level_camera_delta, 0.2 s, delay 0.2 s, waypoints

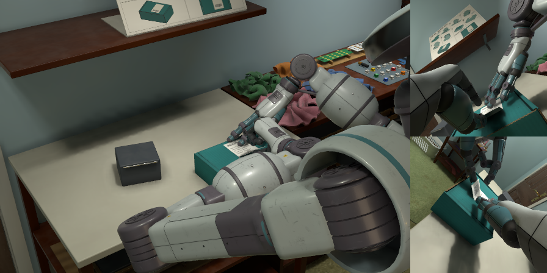R 174 882 1432, -18 97 15, -80 -6 -59, 36, tips 73 128 92, 43 178 118, 7 190 125. L 127 816 1273, -38 75 54, 43 66 -61, 9, tips 20 -36 154, 24 -77 154, 9 -54 93. Base. Camera 1732, -1 52 85, 100 2 0

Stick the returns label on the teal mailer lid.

R501510503504502493484t499500501i495487513m499493508 L523495467488500492496t501497499i500500500m500500500 B501500500
